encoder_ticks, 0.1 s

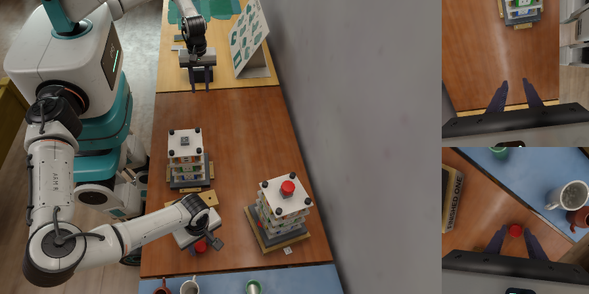R joints 93 80 -124 111 -102 61 -83, 346 -411 31, 0 0 -100, -88 -47 0, 49. L joints 92 43 -94 119 -90 87 -14, 380 150 179, 0 0 -100, -100 1 0, 41. Torso joints 384. Base. Camera 391 -721 931, 5 61 -79, 100 -9 -1
3103,2954,634,3316,884,2739,1101,49,3096,2533,974,3406,1022,3035,1893,41,384,0,0,2048

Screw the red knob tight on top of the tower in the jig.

3097,2949,632,3312,881,2731,1104,28,3095,2533,974,3406,1022,3035,1893,41,384,0,0,2048
